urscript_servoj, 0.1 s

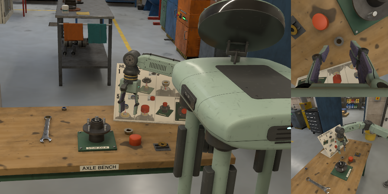R joints 20 103 -85 82 105 -96 97, 748 223 128, -4 3 -100, 55 83 1, 56. Torso joints 620. Base. Camera -934 508 864, 91 -20 -37, -19 -98 5
servoj([0.3537, 1.8015, -1.4818, 1.4383, 1.8354, -1.6738, 1.6960])
rq_move(136)
set_torso([0.620])
set_base([0.000, 0.000, 0.0000])

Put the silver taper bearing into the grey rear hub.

servoj([0.3748, 1.7561, -1.5205, 1.5005, 1.7542, -1.6246, 1.6812])
